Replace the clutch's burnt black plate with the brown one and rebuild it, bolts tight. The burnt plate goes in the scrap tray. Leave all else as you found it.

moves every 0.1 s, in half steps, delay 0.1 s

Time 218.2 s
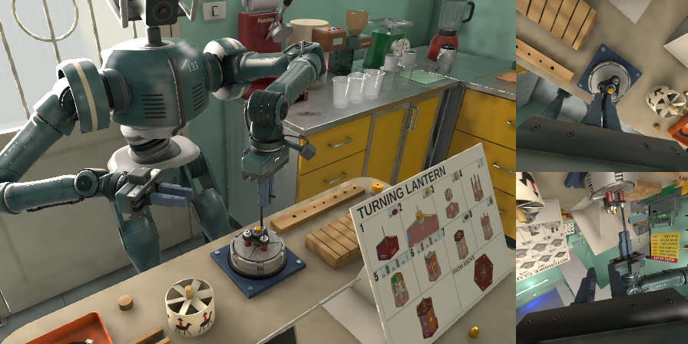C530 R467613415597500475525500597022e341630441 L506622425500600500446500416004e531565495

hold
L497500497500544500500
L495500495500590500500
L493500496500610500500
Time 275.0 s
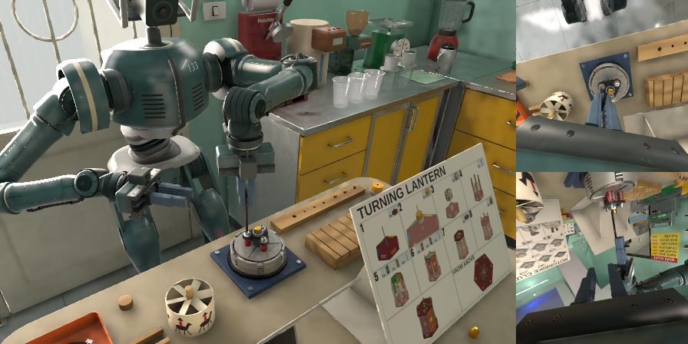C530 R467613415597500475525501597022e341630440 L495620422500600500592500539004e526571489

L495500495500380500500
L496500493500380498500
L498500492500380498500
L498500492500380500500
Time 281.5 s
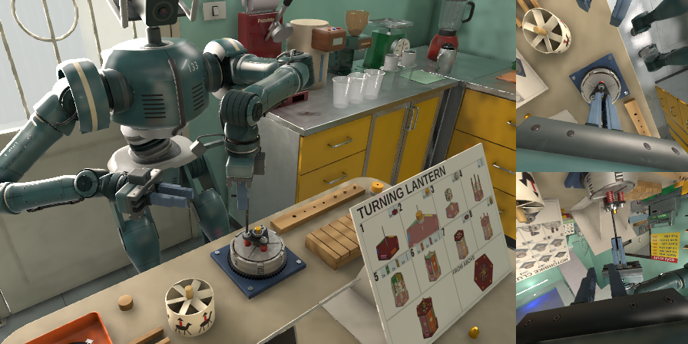C530 R467613415597500474526500597022e341630441 L494620419500600500485500599004e523569487

L504498493500382498500
L507500494500382498500
L507502496500380500500
L507500496500380500500
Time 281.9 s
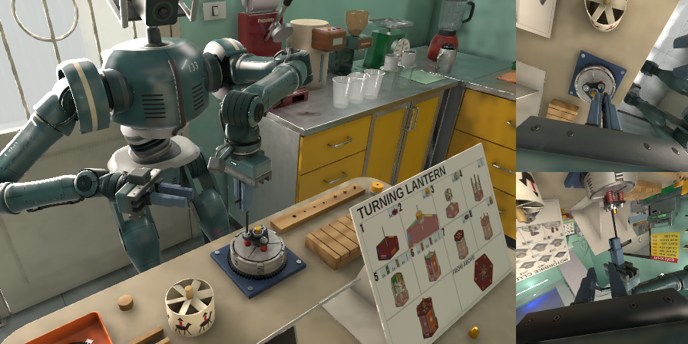C530 R467613415597500474526500597022e341630440 L495620418500600500415500553004e522567487

L508500498500380498500
L508500500500380498500
L509500504500380498500
L507500504500382500500e502482508
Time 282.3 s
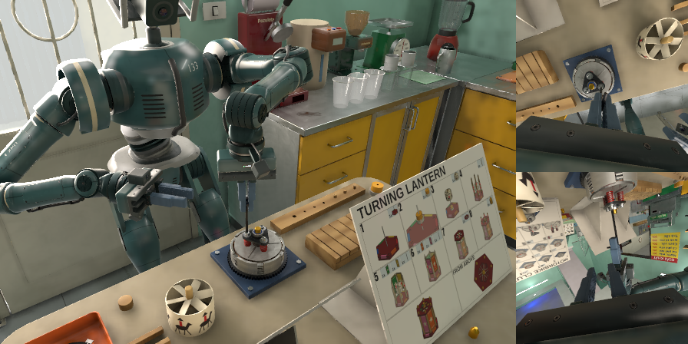C530 R467613415597500475525500597022e341630440 L497620418500600500405500468004e522565488

L506500507500382500500
L506498507500380498500
L504500507500380498500
L502500508500380500500
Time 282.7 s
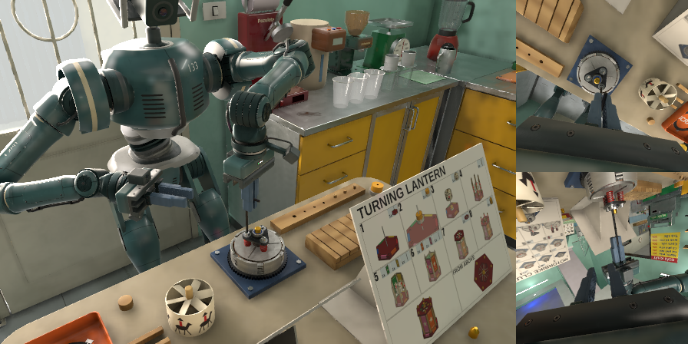C530 R467613415597500475525500597022e341630440 L498620419500600500464500407004e523561489

L500500508500380500500
L500500508500388500500
L497500505500430500500
L499502502500474500500
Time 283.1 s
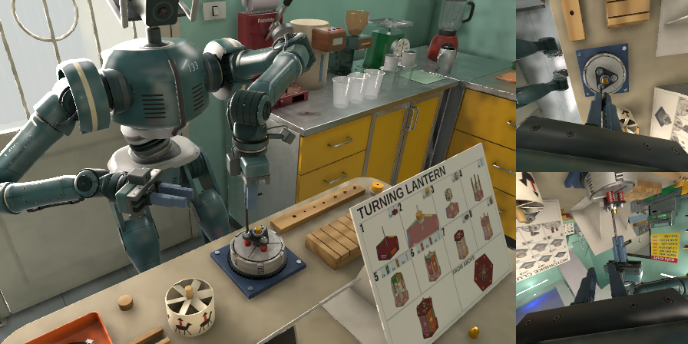C530 R467613415597500475525500597022e341630441 L498620421500600500543500410004e523559491

L500504500
L502506500
L500508500
L500508500
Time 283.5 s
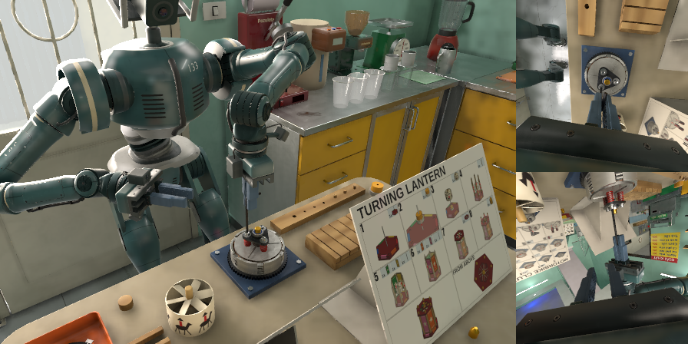C530 R467613415597500475525500597022e341630441 L498621421500600500547500412004e523559491

hold
hold
L501500498502546500500
L500500494502594500500
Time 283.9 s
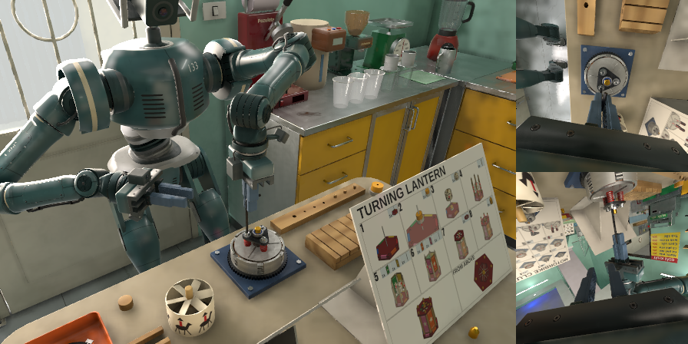C530 R467613415597500475525500597022e341630441 L498622421500600499544500410004e523560490

L500500492500614500500
L498500492500614500500
L498500492500614502500
L496500493500616502500
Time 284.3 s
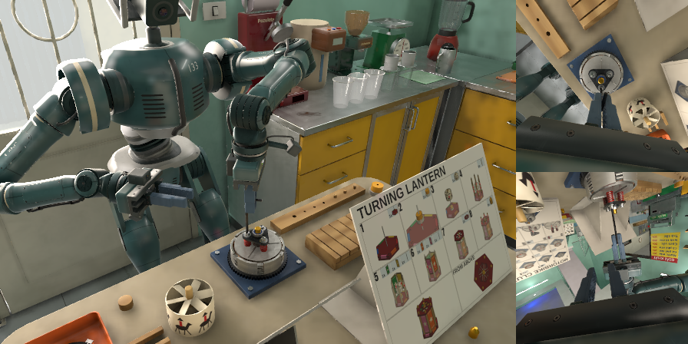C530 R467613415597500474526500597022e341630440 L498622419500600500465500406004e523564489

L494500493500616502500
L493500496500616500500e494506493
L493500498500614500500
L491500498500614502500
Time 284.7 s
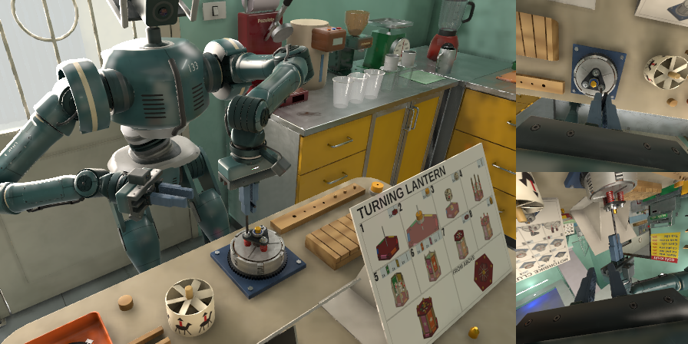C530 R467613415597500474526500597022e341630440 L497622418501600500407501464004e522566487

L492500500500616502500
L492500502500616502500
L493500504500616502500
L493500504500614502500
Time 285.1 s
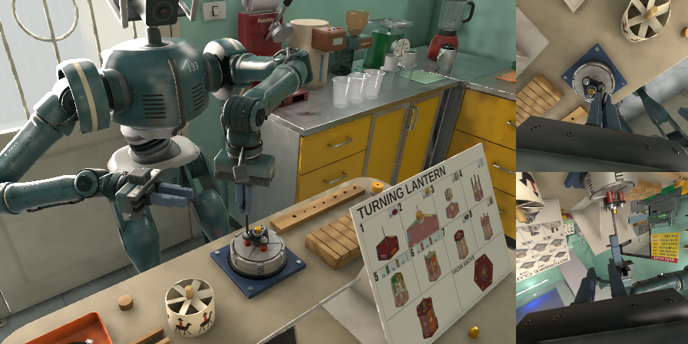C530 R467613415597500475525500597022e341630440 L495622418500600500411500546004e523568487

L495500505500614502500
L496500507500614502500
L498500507500616502500
L498500507500612502500
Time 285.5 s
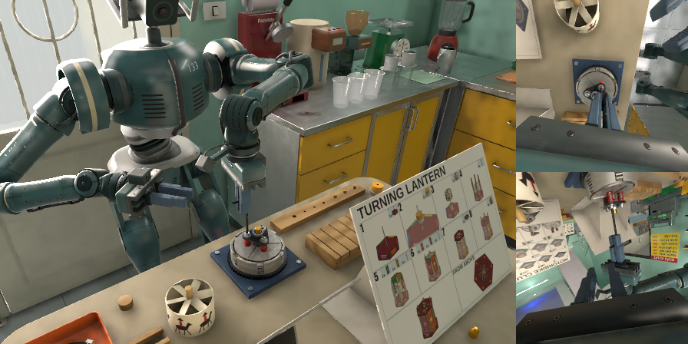C530 R467613415597500475525500597022e341630440 L494622419500600500475500597004e524570487

L500500506500596502500
L499500504500576502500
L499500504500560502500
L500500502500552500500
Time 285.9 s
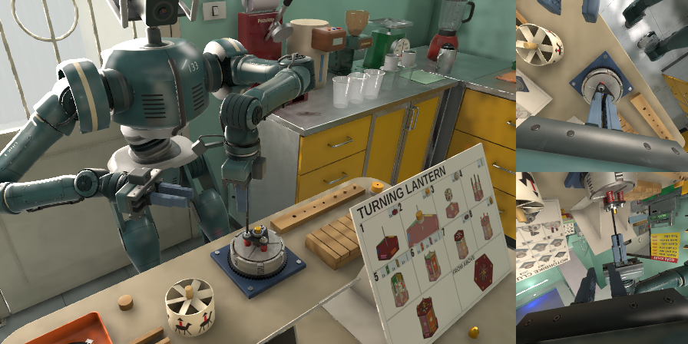C530 R467613415597500475525500597022e341630440 L495622421500600500538500592005e525572488

L500500502500542500500
L500500502500532500500
L500500500500520502500
hold
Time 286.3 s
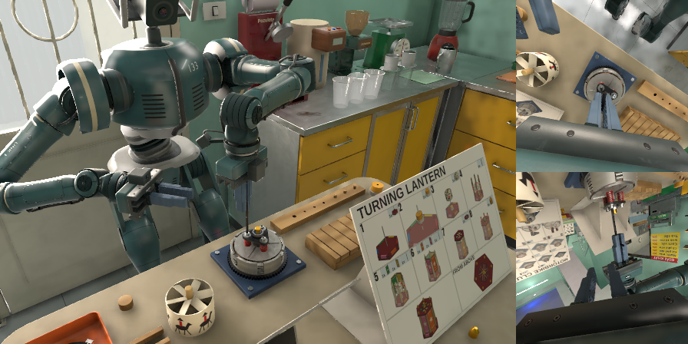C530 R467613415597500475525500597022e341630440 L495622421501600500561499579006e526572488

hold
hold
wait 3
L500500498498486500500
L500500498498470500500
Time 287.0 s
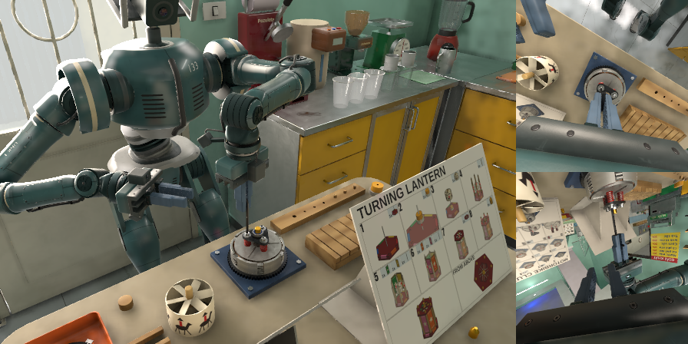C530 R467613415597500475525500597022e341630440 L495622421500600501559499581005e525572488

L500500498498462500500e498488499
L500500498500462500500
L500500498500474500500
L500500500
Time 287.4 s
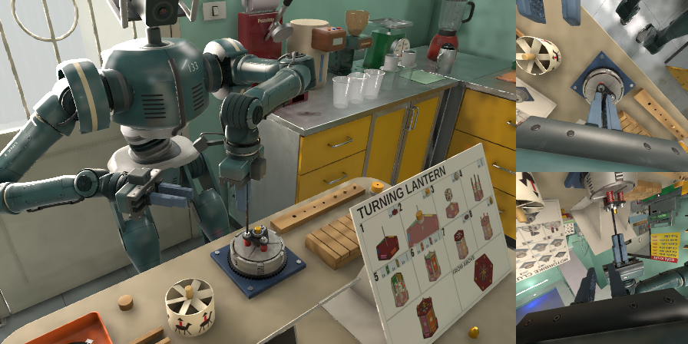C530 R467613415597500474526500597022e341630440 L494622421500600500537500593004e525570488

hold
L500498500
hold
hold
